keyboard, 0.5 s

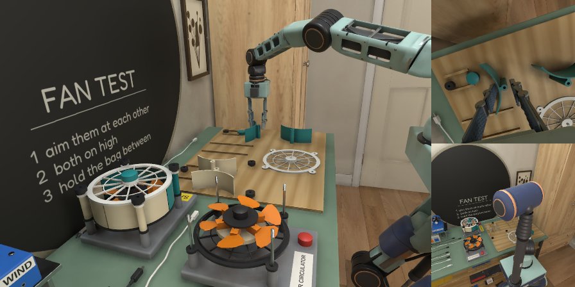R 159 368 1170, 1 100 0, 92 0 -39, 38. Base. Camera 442, -2 36 93, 100 6 0

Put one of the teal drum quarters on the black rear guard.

> x38
